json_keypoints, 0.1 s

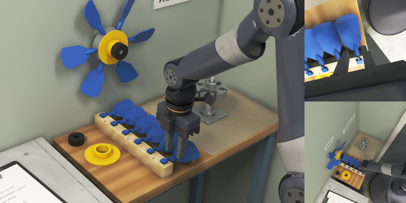R 441 -52 58, 1 0 -100, -99 16 -1, 32. Base. Camera -160 814 831, 53 -67 -52, -76 -64 5
{"arm": {"points": [440.3, -51.4, 177.8, 466.6, -55.8, 58.0, 415.4, -47.3, 57.7]}, "base": [0.0, 0.0, 0.000]}

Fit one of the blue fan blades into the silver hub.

{"arm": {"points": [440.1, -46.8, 169.0, 466.4, -51.3, 49.1, 415.2, -42.8, 48.8]}}
